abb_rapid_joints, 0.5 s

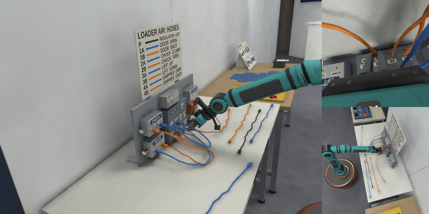R joints -16 3 112 -3 20 4, 788 198 60, 68 17 -71, -24 97 0, 13. Camera 63 1135 650, 66 -66 -36, -73 -68 -8
MoveAbsJ [-15.5,3.1,111.8,-2.8,20.3,3.6], vmax, fine, tool0;
g_MoveTo 13.2;

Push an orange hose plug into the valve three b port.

MoveAbsJ [-15.7,4.1,110.6,-5.2,20.5,6.6], vmax, fine, tool0;
g_MoveTo 0.4;
